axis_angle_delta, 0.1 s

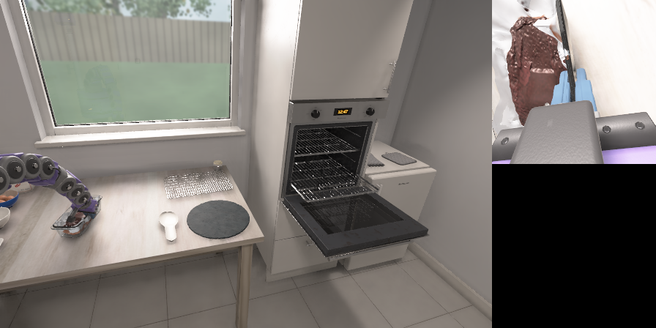R 675 -333 807, 47 -5 -88, -35 -93 -13, 9. Base. Camera -621 -584 1649, 83 -36 -43, -38 -92 4

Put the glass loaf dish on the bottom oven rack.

position: 0.0 0.0 1.6; rotation: 0.97 -0.24 0.00 2.0; gripper: 0.0
base: 0.0 0.0 0.0
